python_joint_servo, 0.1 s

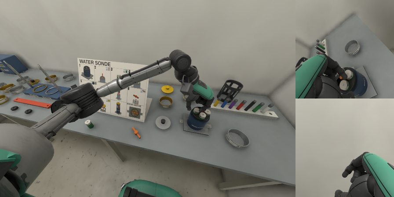R joints 148 14 -59 55 58 -98 34, 479 -98 770, 57 0 -82, 82 -1 57, 17, tips 15 24 124, 15 70 126, 6 43 74, -10 40 66, -22 39 60. L joints 75 17 -65 96 79 -74 -16, 441 -107 158, 1 1 -100, -6 100 1, 17, tips 15 -24 124, 15 -69 126, 6 -44 66, -10 -43 57, -22 -41 51. Torso joints 237. Base. Head 13 38. Camera 142 18 490, 68 18 -71, 22 -97 -3
right.servo_j([2.588, 0.245, -1.023, 0.963, 1.007, -1.709, 0.585])
right.gripper.move(0.017)
right.move_thumb(0.015, 0.024, 0.124)
right.move_index(0.015, 0.070, 0.126)
right.move_middle(0.006, 0.043, 0.074)
right.move_ring(-0.010, 0.040, 0.066)
right.move_little(-0.022, 0.039, 0.060)
left.servo_j([1.313, 0.304, -1.132, 1.681, 1.379, -1.290, -0.274])
left.gripper.move(0.017)
left.move_thumb(0.015, -0.024, 0.124)
left.move_index(0.015, -0.069, 0.126)
left.move_middle(0.006, -0.044, 0.066)
left.move_ring(-0.010, -0.043, 0.057)
left.move_little(-0.022, -0.041, 0.051)
torso.move(0.237)
base.move(0.000, 0.000, 0.000)
head.move(0.225, 0.659)

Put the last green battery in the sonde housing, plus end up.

right.servo_j([2.586, 0.249, -1.022, 0.968, 1.008, -1.710, 0.586])
right.gripper.move(0.018)
right.move_index(0.015, 0.070, 0.125)
right.move_little(-0.021, 0.039, 0.060)
left.servo_j([1.267, 0.491, -1.088, 1.866, 1.387, -1.296, -0.202])
left.gripper.move(0.021)
left.move_thumb(0.015, -0.021, 0.124)
left.move_index(0.015, -0.072, 0.126)
left.move_middle(0.006, -0.043, 0.072)
left.move_ring(-0.010, -0.041, 0.062)
left.move_little(-0.021, -0.040, 0.057)
